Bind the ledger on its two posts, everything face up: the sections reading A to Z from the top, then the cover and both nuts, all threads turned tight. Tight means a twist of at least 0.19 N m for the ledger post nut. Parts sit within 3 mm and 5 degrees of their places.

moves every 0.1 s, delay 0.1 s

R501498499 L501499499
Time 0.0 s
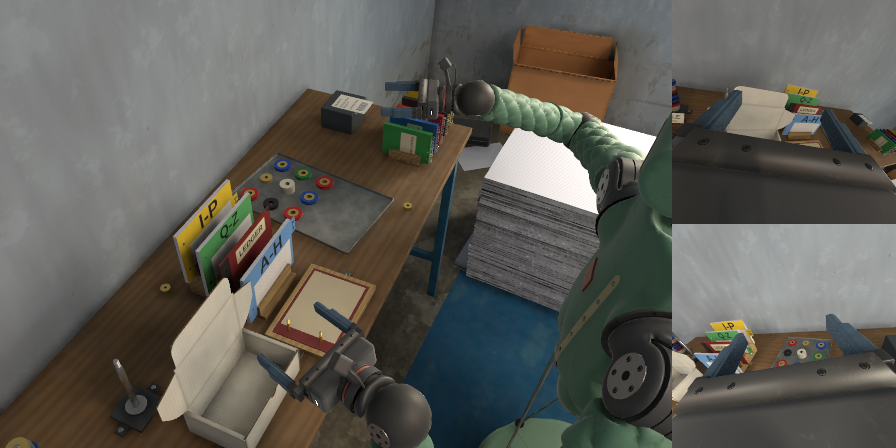C544 R529695565401507514514503599110e680752610 L482690389428507569568488572110e548804319

R501496499 L501497499
R501491499e498492501 L501492498e500494502
R501485498e498486500 L501486498e501487502
R502478498e498479500 L501479498e501481501
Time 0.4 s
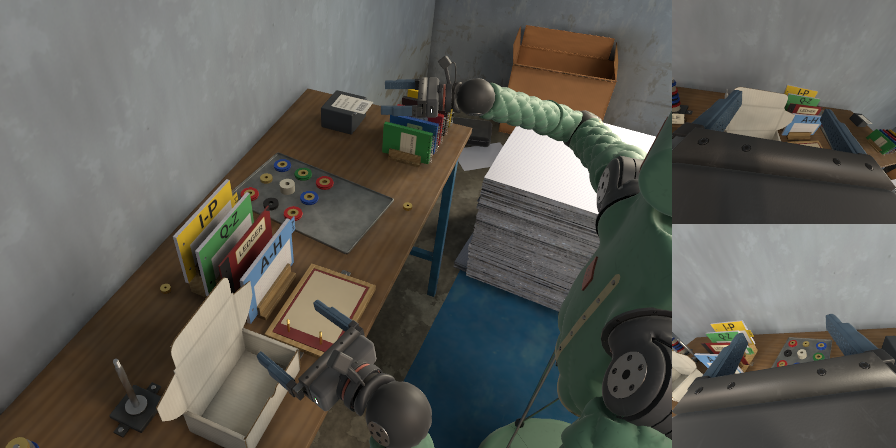C544 R529692565401507514514503599110e679749610 L482687389428508569568488572110e548801319

R502475498e498475502 L501475498e498477501
R501470499e497470503 L501471499e494474500
R501473499e497473503 L501474499e497476501
R501477499e498477501 L501477499e500479501
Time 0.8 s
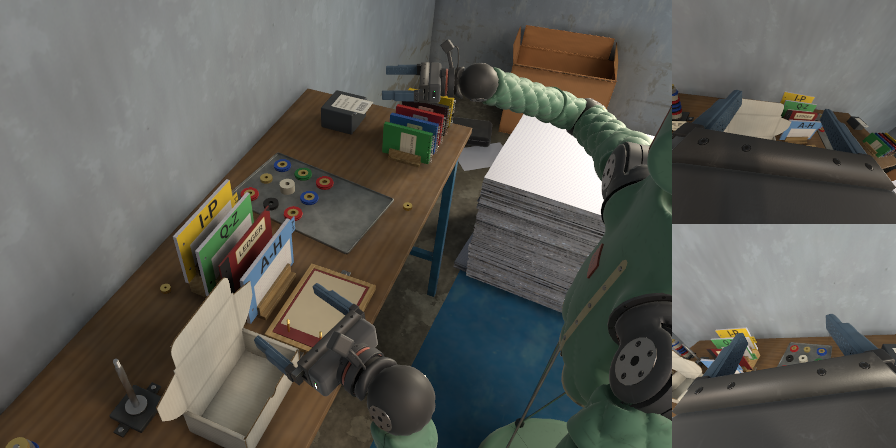C544 R529682565401507514514503599110e679741610 L482677389428507569568488572110e547793319

R501478499e499478500 L501478498e501480502
R501477499e498477501 L501477498e501479502
R501476499e498476501 L501477498e500479501
R501477498e498477501 L501477499e500479501
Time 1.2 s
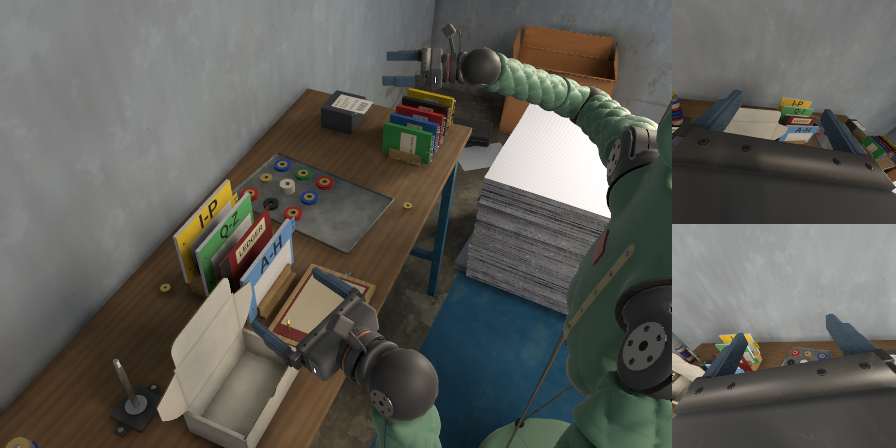C544 R529674565401507514514503599110e679732610 L482668389428507569568488572110e547784319

R501477498e498477501 L501478499e500479502
R501477499e498478501 L501478498e501480502
R502478499e498478500 L501479498e501481502
R502477499e498478501 L501478498e500480501
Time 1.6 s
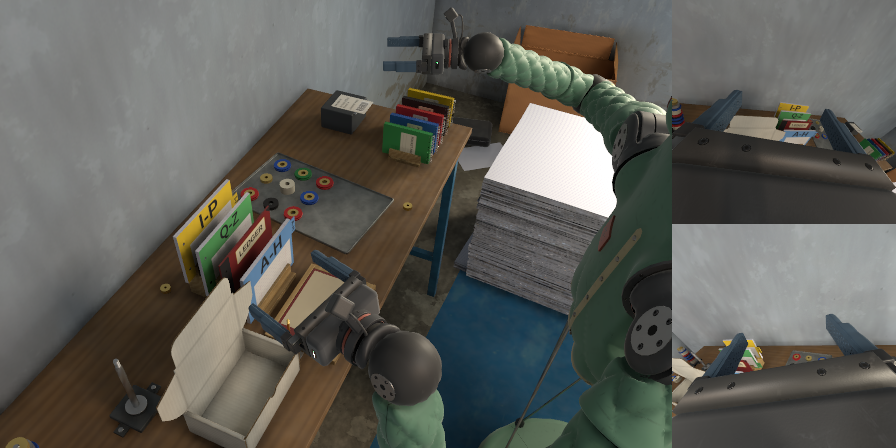C544 R529663565401507514514503599110e679720610 L482658389428508569568488572110e547772319

R501480498e498480500 L501480499e502482502
R501485498e499486498 L501486498e507486503
L501493498e506494503
Le502500502
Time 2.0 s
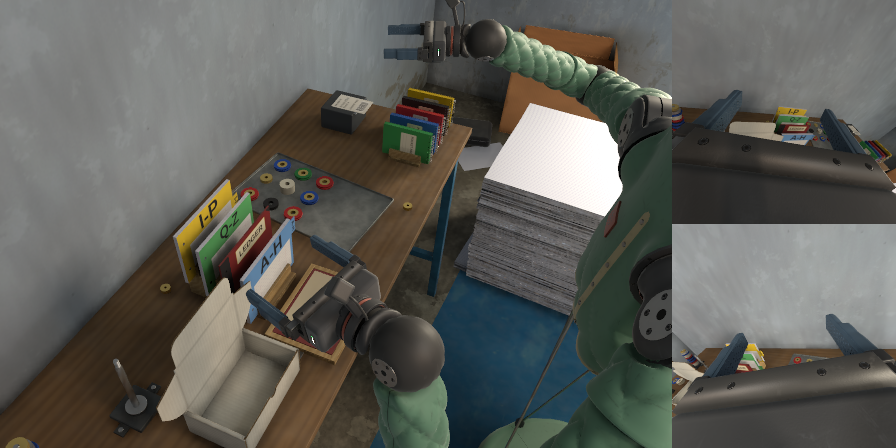C544 R529658565401507514514503599110e680715610 L482653389428508569568488572110e548767319

R501498499
hold
hold
B500501501
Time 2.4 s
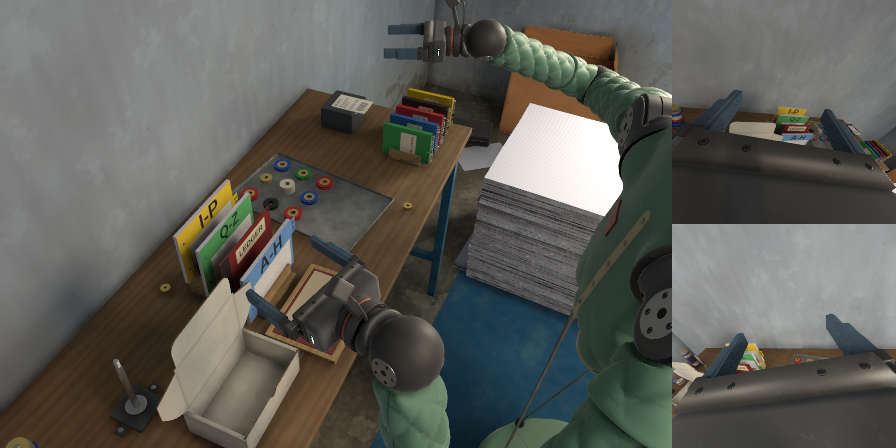C544 R529658565401507514514503599110e680715610 L482653389428508569568488572110e548767319

B502508509
B505521526
B508535544
B509544554
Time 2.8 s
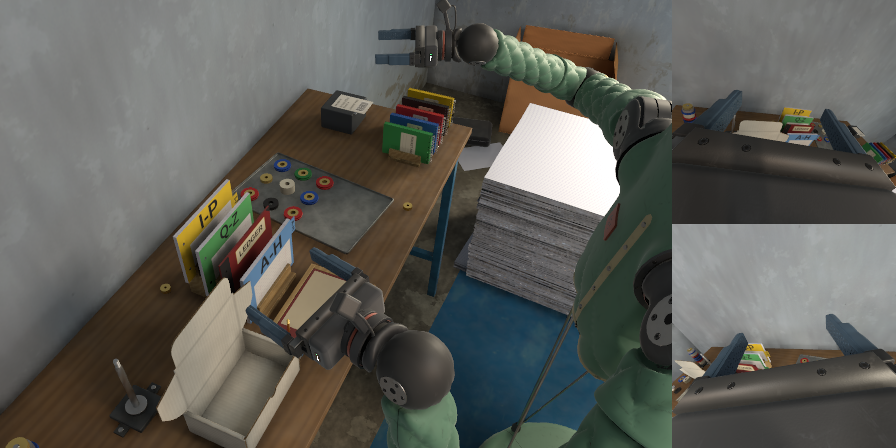C544 R520658555401507509509503600110e671715607 L483652377425508566565489575110e550767312

B510547556
B509540548
B507529535
B503513516
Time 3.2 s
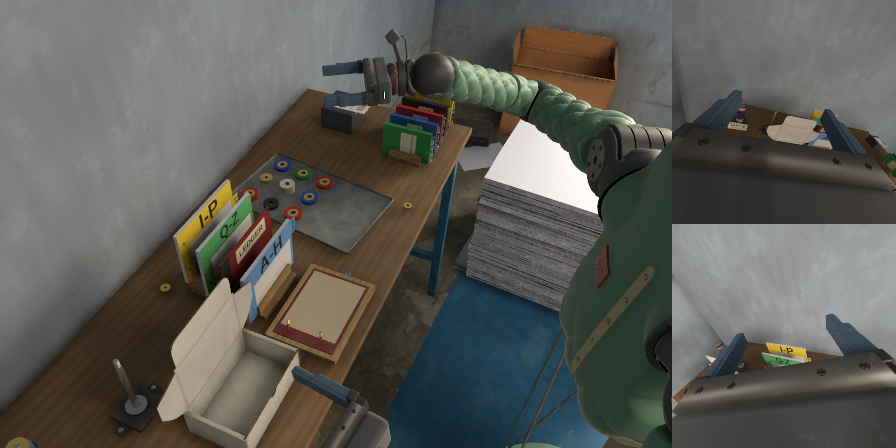C544 R492657512400507494494502600110e635714590 L481654331416507554553487584110e560767281

hold
hold
hold
hold
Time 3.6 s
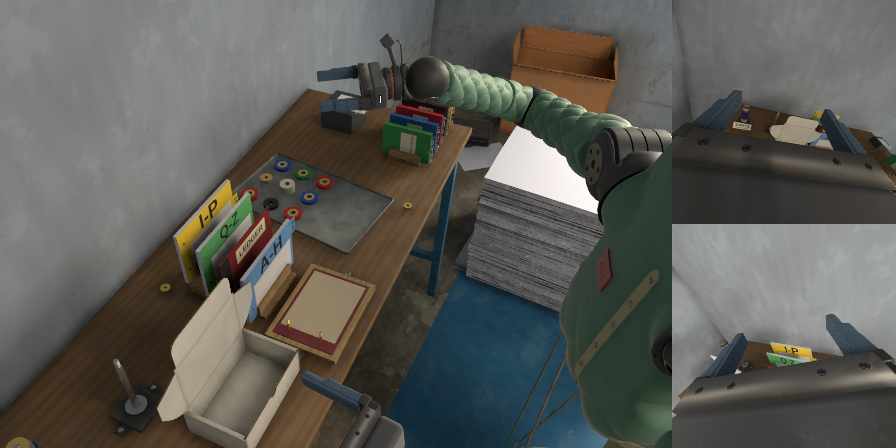C544 R492658513401507493493503600110e629715586 L484652331415508553552488585110e562766275

hold
hold
hold
hold
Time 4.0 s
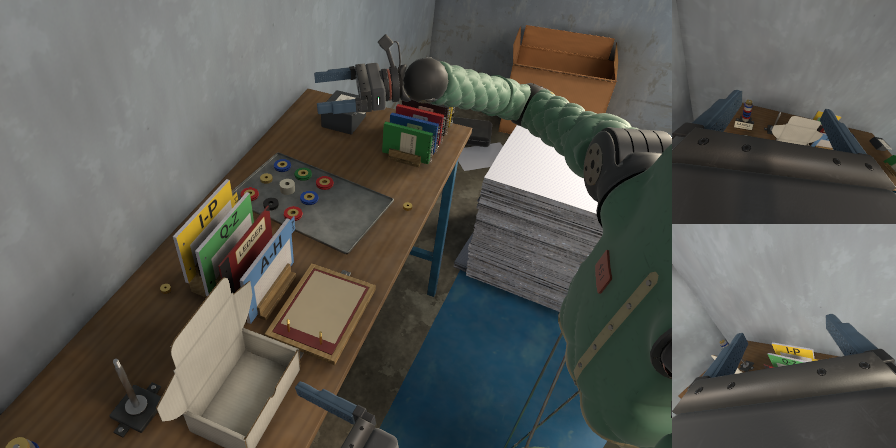C544 R491658510401507493493503600110e629715586 L483653329415507553552488585110e562766275

hold
hold
hold
R499497498500500501500
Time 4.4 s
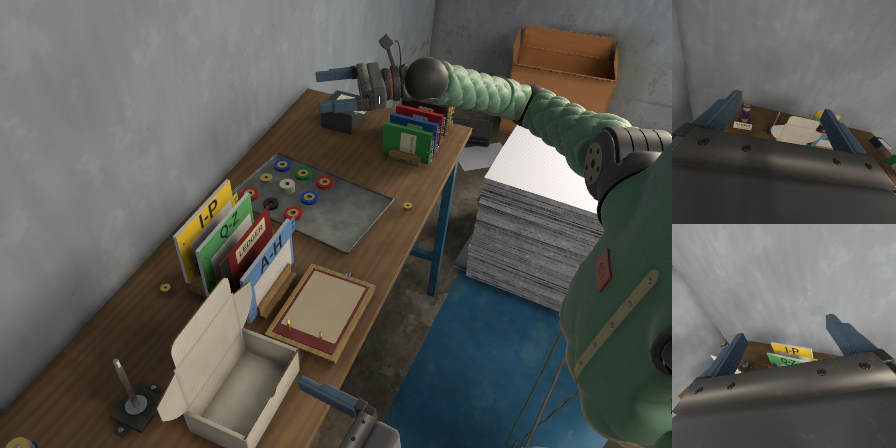C544 R491658511401507493493503600110e629715587 L483652330415508553552488585110e562767275

R496495500499499503500e496496500
R491493502499498504500e496496502
R488492503498498505500e494495502
R485491503498498507500e492495501
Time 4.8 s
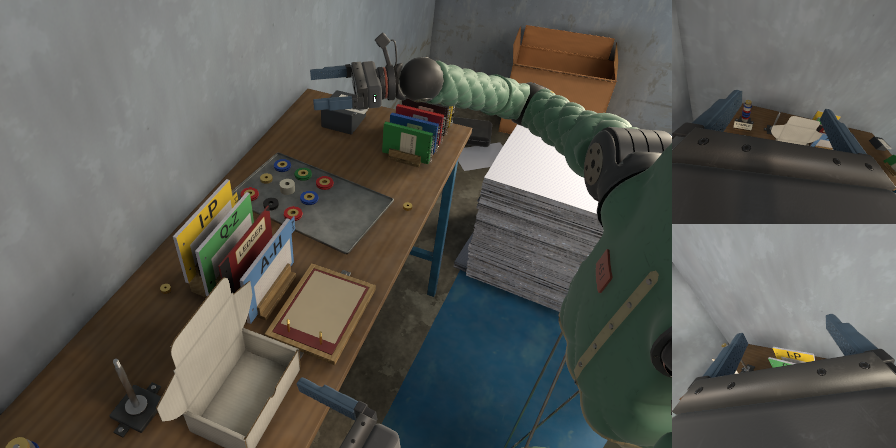C544 R487656512400502491491504599110e628714587 L483652329415508553552488585110e562766275

R482490503498497508500e491496501
R479489503498495509500e491495502
R478490503498494510500e491494502
R478491502499493511500e490493502
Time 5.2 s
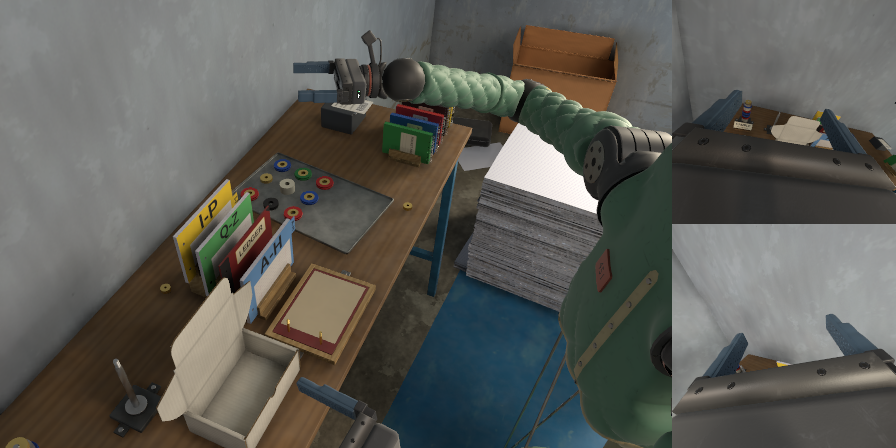C544 R479653514401491486485506599110e626712588 L483653329415508553552488585110e562767275

R478495501500492510500e489493502
R478498501501490510500e489493502
R479502501503488509500e490492502
R481507500504487508500e490492502
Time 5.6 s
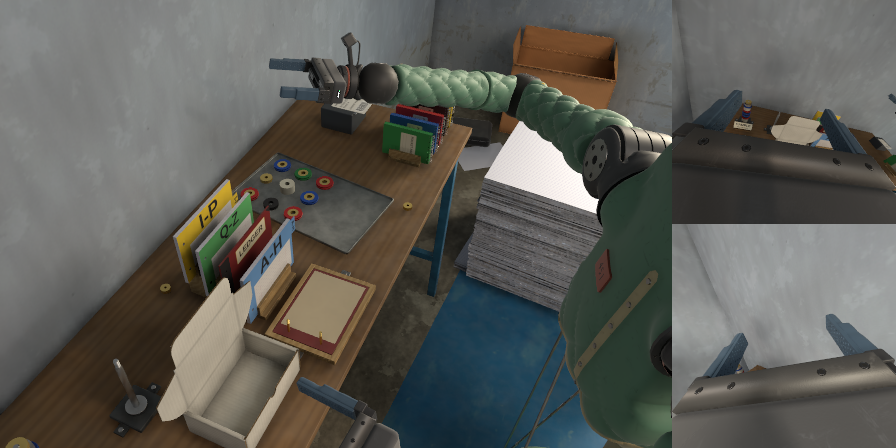C544 R469651514407477473472502596110e623709589 L483653329415508553552488585110e562766275

R483512499505486506500e490492502
R485520498506485504500
R488526499507485502500e490490502
R490533500509484499500e489489502
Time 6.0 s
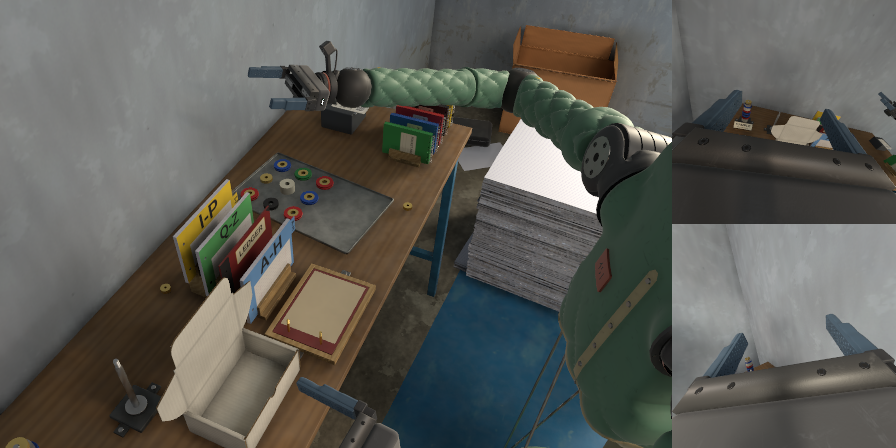C544 R462658514416472453453493588110e620705589 L483653329415508553552488585110e562766275

R493538502510483496500e489488502
R497543504511484494500e491489502
R501547507511485492500e493490502
R504550510511485490500e491492501
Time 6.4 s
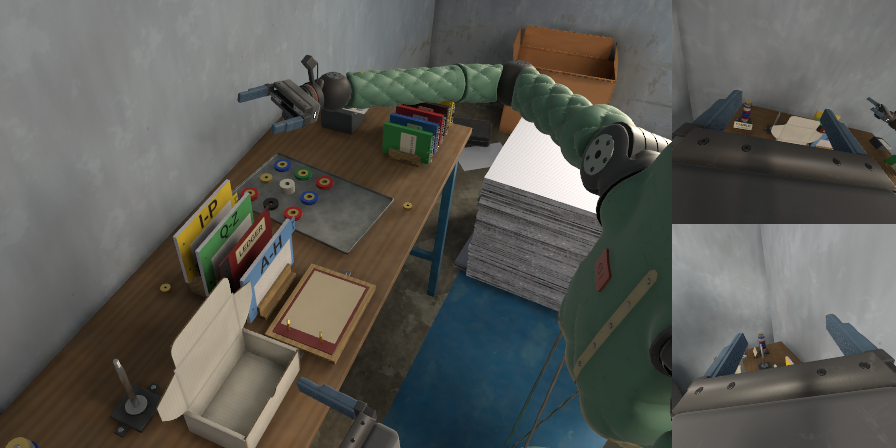C544 R458676516429485431433484573110e618700591 L483653329415508553552488585110e562766275

R507549513511486488500e492492501
R510549516511487487500
R512546517511489487500
R513543518510491487500
